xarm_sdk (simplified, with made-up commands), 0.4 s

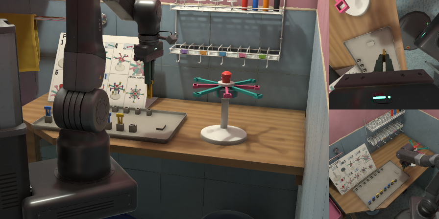R 352 207 200, 2 2 -100, -82 -58 -2, 7. Base. Camera -300 -1207 609, 43 85 -31, 90 -45 1
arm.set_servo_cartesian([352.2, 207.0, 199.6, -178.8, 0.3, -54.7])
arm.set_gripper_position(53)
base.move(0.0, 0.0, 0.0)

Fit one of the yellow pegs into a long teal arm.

arm.set_servo_cartesian([408.0, 123.0, 251.6, -178.0, 0.0, -70.1])
arm.set_gripper_position(4)
base.move(0.1, -0.1, 0.0)
